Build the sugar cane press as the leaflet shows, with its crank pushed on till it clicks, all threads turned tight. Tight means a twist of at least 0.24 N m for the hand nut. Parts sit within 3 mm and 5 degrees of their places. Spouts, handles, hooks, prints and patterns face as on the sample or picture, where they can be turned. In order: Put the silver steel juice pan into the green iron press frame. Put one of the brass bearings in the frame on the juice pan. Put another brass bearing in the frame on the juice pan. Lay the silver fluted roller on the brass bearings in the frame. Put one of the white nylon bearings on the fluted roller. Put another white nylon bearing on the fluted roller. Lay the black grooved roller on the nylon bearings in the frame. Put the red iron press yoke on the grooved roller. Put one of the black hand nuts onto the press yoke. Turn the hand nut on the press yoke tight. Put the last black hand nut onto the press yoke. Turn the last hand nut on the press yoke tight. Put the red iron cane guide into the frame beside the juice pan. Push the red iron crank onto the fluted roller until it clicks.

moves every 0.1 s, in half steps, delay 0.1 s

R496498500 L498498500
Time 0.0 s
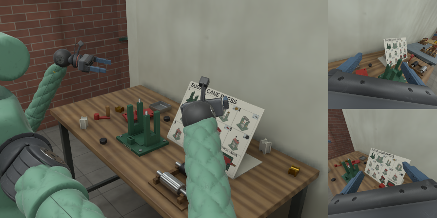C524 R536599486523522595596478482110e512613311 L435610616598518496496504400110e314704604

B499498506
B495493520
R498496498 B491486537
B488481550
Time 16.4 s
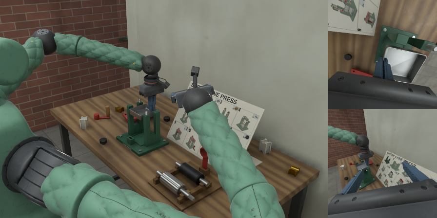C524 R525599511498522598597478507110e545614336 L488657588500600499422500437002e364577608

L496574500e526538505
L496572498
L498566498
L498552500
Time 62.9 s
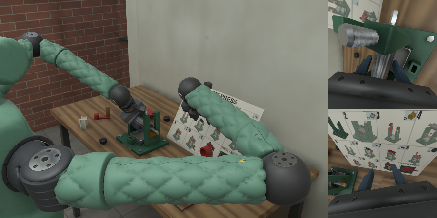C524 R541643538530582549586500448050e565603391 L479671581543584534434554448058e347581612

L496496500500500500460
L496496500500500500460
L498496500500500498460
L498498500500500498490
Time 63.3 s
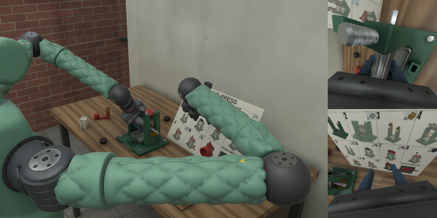C524 R541643538530582549586500448050e565603391 L478671581543584534434555448047e347581612

L498496500498500500490
L498496500496500504490
L496492498491500509500
L496490498486500515500
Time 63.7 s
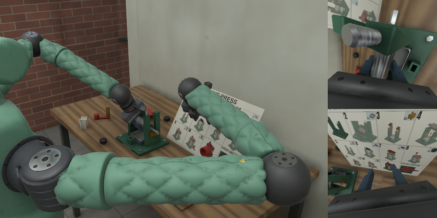C524 R541643538530582549585500448050e565603391 L478671581541586532433552447047e347581612

L496486498484500518500
L496486498482500520500
L496486498482500520500
L496488498484500518500e529496495
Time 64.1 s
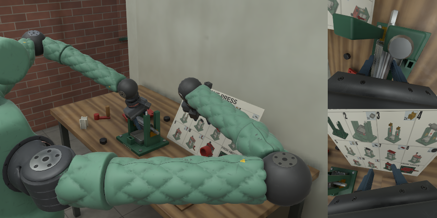C524 R541643538530582549585500448050e565603391 L478671580526595520426532441047e350579611

L496492498486500515500e526502497
L496494498491500511500
L496496498495500506500
L498498500
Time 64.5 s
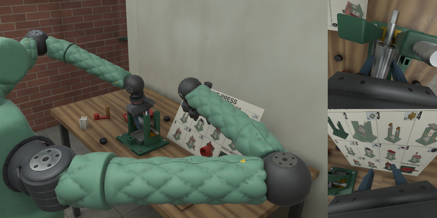C524 R541643538530582549586500448050e565603391 L478671580515598511423519439047e354579610

hold
hold
L498498500500500500511
hold
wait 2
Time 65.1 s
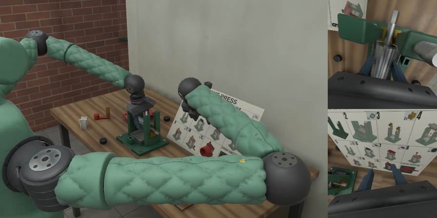C524 R541643538530582549586500448050e565603391 L478671580515598511423518439047e354579610

hold
hold
hold
hold
hold
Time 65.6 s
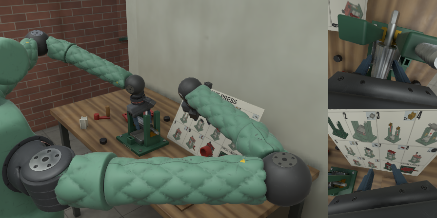C524 R541643538530582549585500448050e565603391 L478671580515598511423518439058e354579610

hold
L494486497
L494474497
L492456495
L490442495
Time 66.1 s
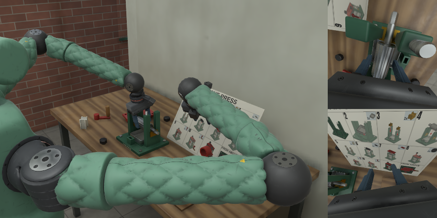C524 R541643538530582549586500448050e565603391 L477668580515598511423518439058e353578610

L484434496500498500500
L480432498498494500500e481474494
L476436501496486498500
L471446505496478496494
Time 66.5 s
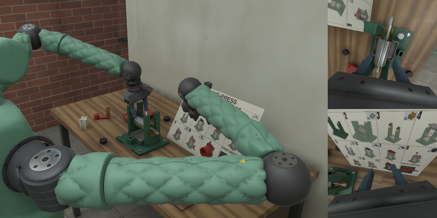C524 R541643538530582549586500448050e565603391 L474654579515598510425518436058e348572609

L469458509494472495500
L466466512493468493500
L464470514493466493500
L462470514493466493500e464494498
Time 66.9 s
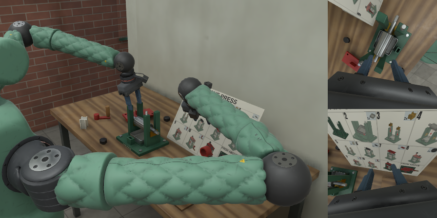C524 R541643538530582549586500448050e565603391 L468646582517598509442518420052e339569608

L462474514493466493500
L460478514493464493500
L460484516495466493500
L462488518495466493500
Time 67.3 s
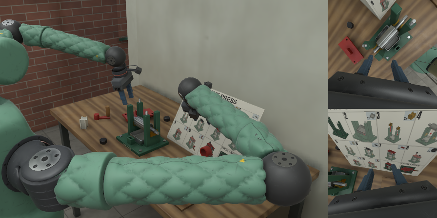C524 R541643538530582549586500448050e565603391 L460641585520598509467515407052e328567608

L460494516497466494500
L460498516497466492500e462504496
L460502518499466490500
L458506518499466490500
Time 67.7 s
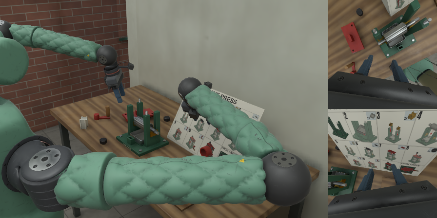C524 R541643538530582549586500448050e565603391 L452640589523597512493514401052e318568607

L458512518499466490500
L458516520499466490500
L460516520501466492500
L458518518501466492500e468510497
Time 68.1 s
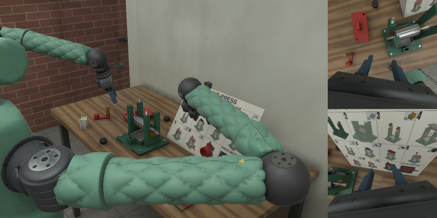C524 R541643538530582549586500448050e565603391 L443644594526595518520512403052e307571606

L458518518499466490500
L458516518499466490500
L458518520499466490500
L458518520501466492500
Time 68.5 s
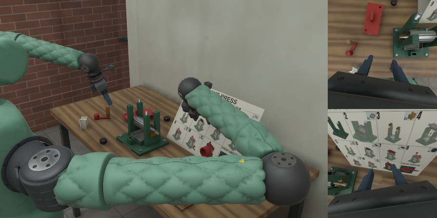C524 R541643538530582549586500448050e565603391 L434648598528593524546509412052e297574605

L458518520503466492500
L458516518503466492500e478512496
L456518519505466492500
L456516519507466493500
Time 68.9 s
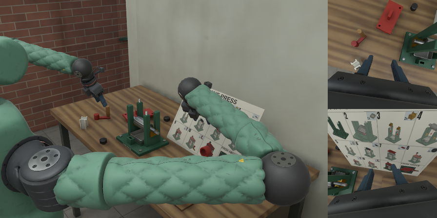C524 R541643538530582549586500448050e565603391 L425652603526591533568507427052e289578604

L456518519507466493500
L458516520509466495500
L456518519509466495500e492512499
L456516517507466493500
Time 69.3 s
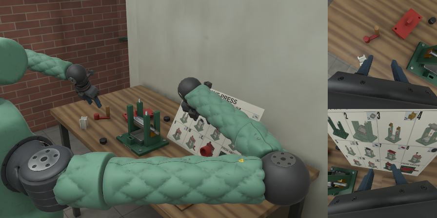C524 R541643538530582549586500448050e565603391 L416657608521587544585507447052e283582602

L454516519507466493500
L456516519507466495500
L458518518507466495500
L460520516507466495500e500512504
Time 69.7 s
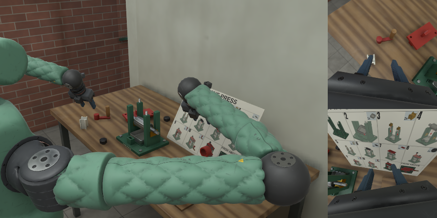C524 R541643538530582549585500448050e565603391 L406661612512584553596504472052e278586601

L462524514507470495500e502512504
L469528511506476497500e505514507
L475532507504482496500
L483530504502490498500e503530508
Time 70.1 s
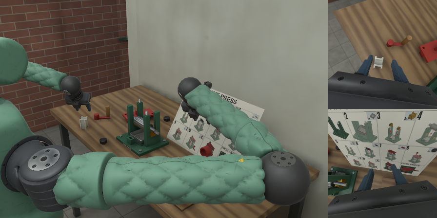C524 R541643538530582549586500448050e565603391 L399667616504581558600501493052e276590601

L492524503e507528509
L496516500e505526509
L498506498
hold
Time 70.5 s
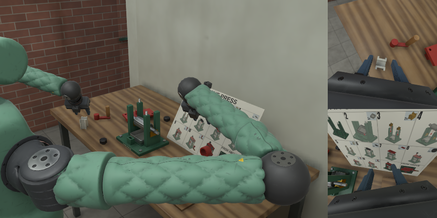C524 R541643538530582549586500448050e565603391 L397673616502581559600500496052e275595602

hold
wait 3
L500496498
hold
hold
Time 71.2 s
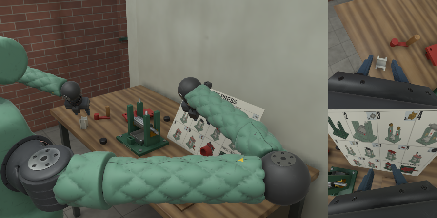C524 R541643538530582549585500448050e565603391 L398673616502581559600500496052e275596602

hold
L500504498
L500514498
L500522498500498500500
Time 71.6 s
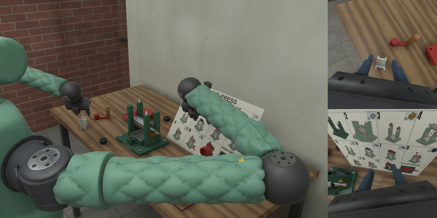C524 R541643538530582549585500448050e565603391 L398674616502581559600500496052e276596603

L500528498
L500530498
L498526498e517506508
L498518498
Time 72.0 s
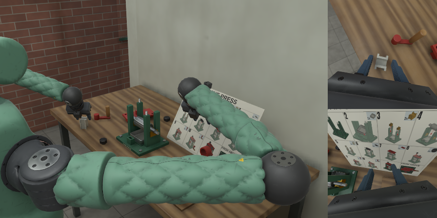C524 R541643538530582549585500448050e565603391 L398680616502581559600500497052e278599604

L498510498
hold
hold
L500498498500500498460
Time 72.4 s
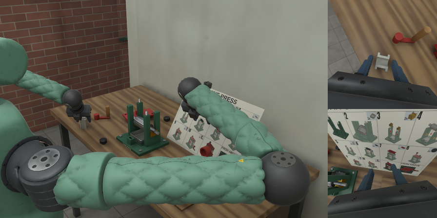C524 R541643538530582549586500448050e565603391 L398683616502581559600500496052e278599604

L500498498500500498460
L498496498500500500460
L498496498500500500460
L500498500500500500490
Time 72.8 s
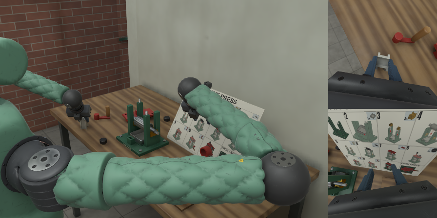C524 R541643538530582549585500448050e565603391 L398683616502581559600500496030e278599604

L500498500500500500490
L498496498502500500490
L498490498
L498482498500500500500
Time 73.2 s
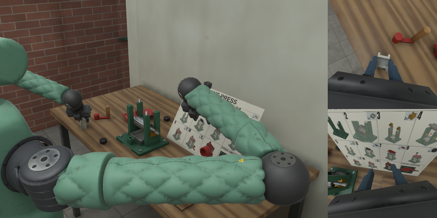C524 R541643538530582549585500448050e565603391 L398683616502581559600500496030e278599604

L498472498
L498466498
L498470500
L498478500
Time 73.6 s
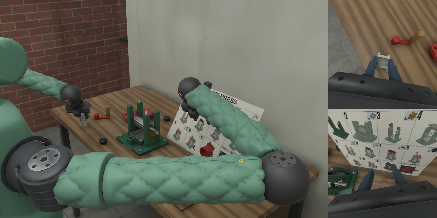C524 R541643538530582549586500448050e565603391 L398677616502581559600500496030e277598603

hold
L500494498
Le512492505
hold
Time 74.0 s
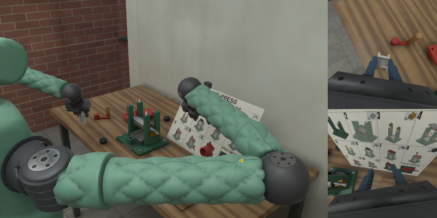C524 R541643538530582549585500448050e565603391 L398675616502581559600500496030e276598603

hold
hold
hold
L511490495500504500500
L525480493500510500500
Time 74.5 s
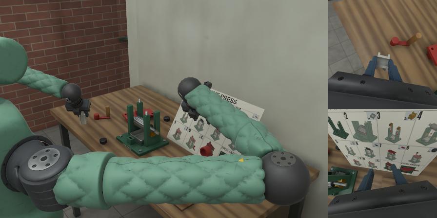C524 R541643538530582549586500448050e565603391 L398675616502581559600500496030e277597603

L544466487500516500500
L562454481500522500500e549470515
L577446476500528500500e559462516
L585440473500530500500e563462517
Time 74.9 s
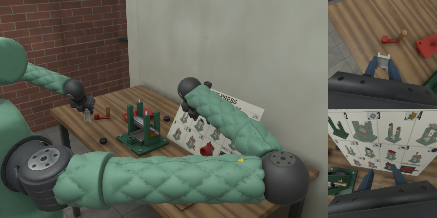C524 R541643538530582549585500448050e565603391 L408669613509581558599500485030e283592605

L588438471500530498500e563462515
L586438471500530498500e561464513
L585438473500532500500e561464511
L585438473500532500500e561466509
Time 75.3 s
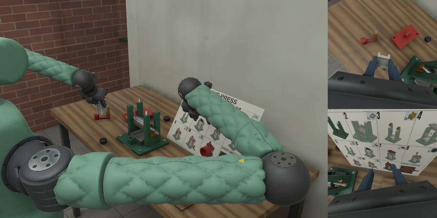C524 R541643538530582549586500448050e565603391 L427656607522581554593500463030e295583607

L586438471500532498500e560468506
L588438471500532498500e564468505
L585440473500532500500e564472505
L581442473500530500500e560478504
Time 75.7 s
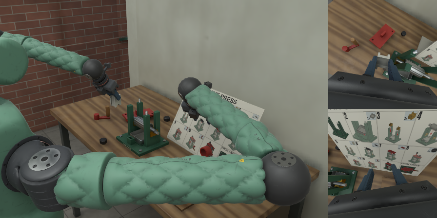C524 R541643538530582549585500448050e565603391 L447643601534581547581500441030e308575608

L573452474500528498500e556484504
L563466479500524498500e550490503
L544486485500518498500
L529502489500512500500
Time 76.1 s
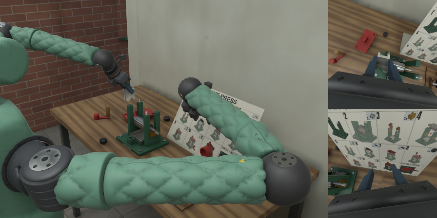C524 R541643538530582549585500448050e565603391 L464633595543581539567500425030e319570608

L513514495
L502518498
L496516500500500498500
L496510500
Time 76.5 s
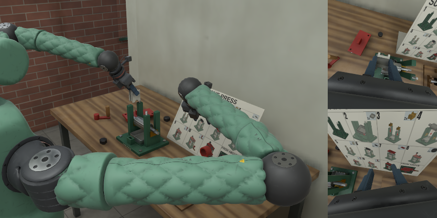C524 R541643538530582549586500448050e565603391 L468636593545581537562500422030e323571609

hold
hold
hold
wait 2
L494498499
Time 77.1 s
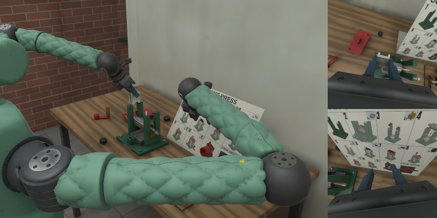C524 R541643538530582549585500448050e565603391 L468637593546581537562500422030e323572609

hold
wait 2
L498498500
L498500502500502500500
L498504502
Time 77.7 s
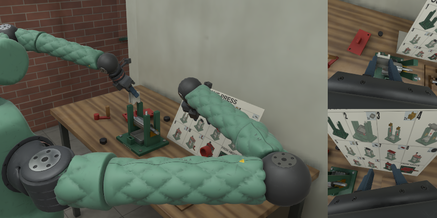C524 R541643538530582549586500448050e565603391 L468637594546581537562500422030e323572609

L496506500
L496506500
L498508500
L498508498e512504503
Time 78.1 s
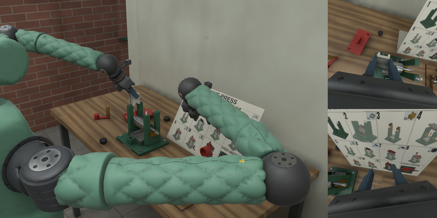C524 R541643538530582549585500448050e565603391 L468639594546581536562500421030e323573610

L496508500500500502500
hold
hold
hold
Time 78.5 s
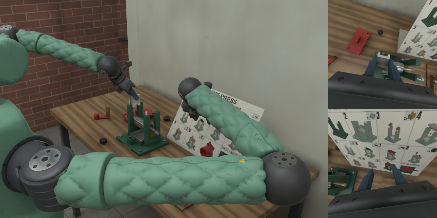C524 R541643538530582549585500448050e565603391 L468641594546582536562500421030e323573610

L496502500
L496512500
L496524500
L496534502
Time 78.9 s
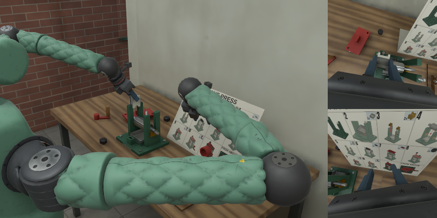C524 R541643538530582549585500448050e565603391 L468643594546581536562500421030e324574610

L496542502e513524509
L496546502502500498500e517524508
L496546502
L496540502
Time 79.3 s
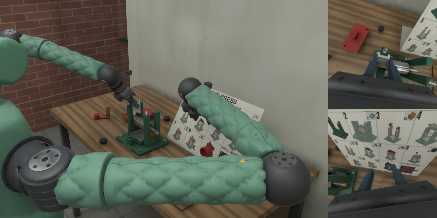C524 R541643538530582549585500448050e565603391 L468653594546581536562500421030e325578611

L496530502
L496522502
L496514502
L496508502
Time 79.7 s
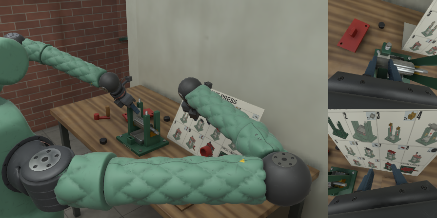C524 R541643538530582549585500448050e565603391 L468659594546581536562500421030e326583613

hold
hold
L496498500
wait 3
L498498500500500500512
hold
hold
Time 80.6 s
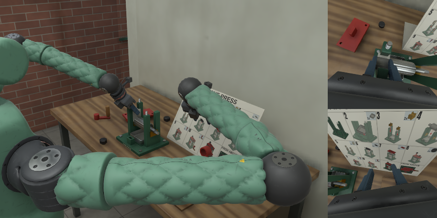C524 R541643538530582549586500448050e565603391 L468660594546581536562500422030e327584613

hold
hold
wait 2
R501484494500498500503 L490488497
R503470486500496500500 L485478492
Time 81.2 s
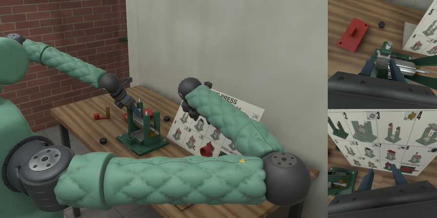C524 R541643538530582549586500448050e565603391 L468660594546581536562500421042e327583613

R509450473500492500500 L479460488500498500500
R516432464500490500500 L475446487500498500508e485476492
R521418458500488498500 L468440499500498500500e471474489
R523408454500486498500 L460442520500496500500
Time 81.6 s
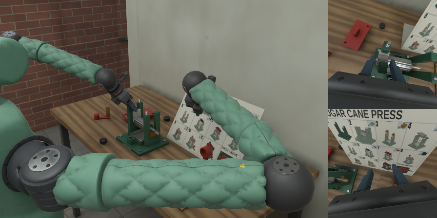C524 R544634533527582551588500453053e563602384 L464653592546581537563500422042e322580612

R523406454500486500500e488486459 L451458547500492500500
R527406455500486500500 L446474571500492502500
R533412459500486500500 L443490584498492502500e442516494
R542416462500484500500 L440496592498490500500e441518492
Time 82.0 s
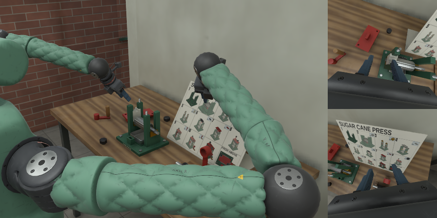C524 R550614522522581554593500463053e560599373 L455643601544581539566500425050e309578609

R556424470500484500500 L440496592500490500500e445524492
R568436481500484500500 L440498590500490500500e451524491
R581452497500484500500 L440498592500490500500e455518489
R590468508500484500500 L440498592500490502500
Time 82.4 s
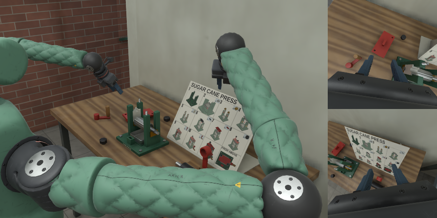C524 R562597516515581556597500474053e558598367 L442643622541582541571500430050e295583607

R593482516500484498500 L445498583500490502500
R594490522500486498500 L450498571500492500500
R596494524500486498500 L462496552502494500500
R596500526500486498500 L474496533502496500500e496502500
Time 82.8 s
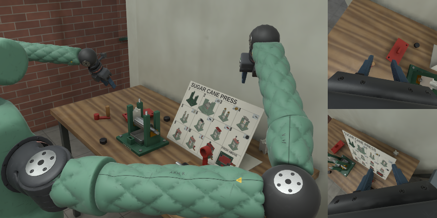C524 R583593518507582557599500487053e560598372 L431643641537582543576500435050e285587604

R593510530502486500500 L486496515
R587522534502486500500
R574540538500484498500 L498498500
R558554542500484498500e511506566
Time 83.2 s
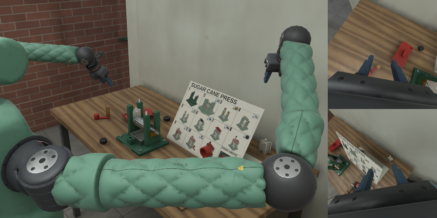C524 R605596525500581558600501498053e563598382 L428643645536582544577501436050e283587604

R539570544500484498500
R524580543500484498500
R507588543500486498500
R500590540502486500500
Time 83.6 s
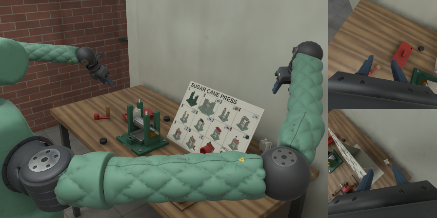C524 R615612534493581558599500512053e565601393 L428643645536582544577501436050e282587604

R496590540502486500500
R495594542500486498500e506528555
R496592540500486498500
R494594540500486500500
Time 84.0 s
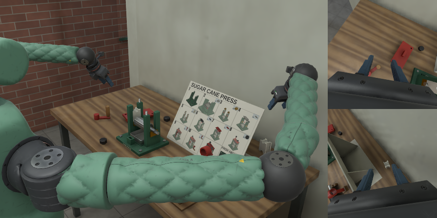C524 R616633544487581557597500522053e566608400 L428643645536582544577501436050e282588604

R496594540500488500500
R496590538500488500500
R495588532500488500500
R495578526500490500500e496534552
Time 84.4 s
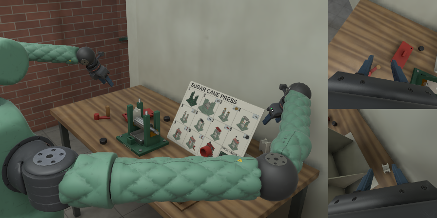C524 R615655553481581555595500533053e567616410 L428643645536582544577501436050e282588604

R496562518502494498500e497528542
R497548510e498526534
R498530504500500500500e497520528
R498518500e497512524
